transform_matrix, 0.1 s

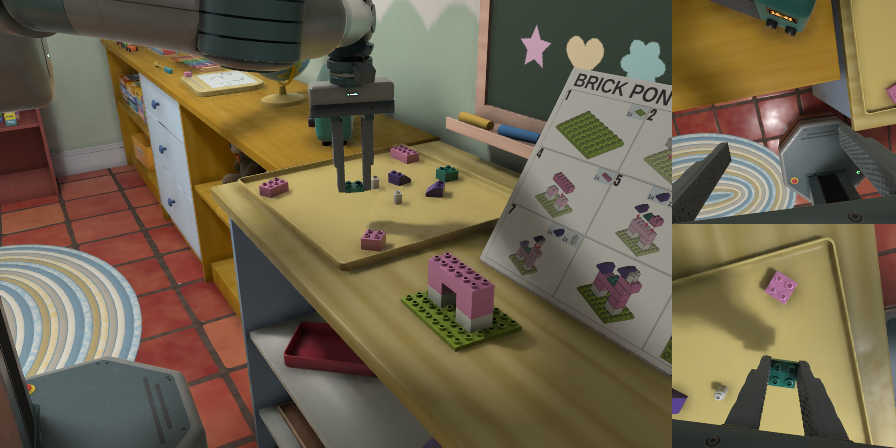R 548 -335 78, 0 1 -100, -94 33 0, 31. L 489 184 317, 0 0 -100, 0 -100 0, 128. Base. Camera 133 -1222 442, 36 84 -41, 91 -41 -5
right matrix: -0.327 -0.945 0.003 0.548 -0.945 0.327 0.005 -0.335 -0.006 -0.001 -1.000 0.078; gripper: 0.031
left matrix: 1.000 0.000 -0.003 0.489 0.000 -1.000 0.000 0.184 -0.003 0.000 -1.000 0.317; gripper: 0.128
base: 0.000 0.000 0.000

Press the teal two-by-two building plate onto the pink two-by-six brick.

right matrix: -0.269 -0.963 0.002 0.546 -0.963 0.269 -0.003 -0.399 0.002 -0.002 -1.000 0.085; gripper: 0.000
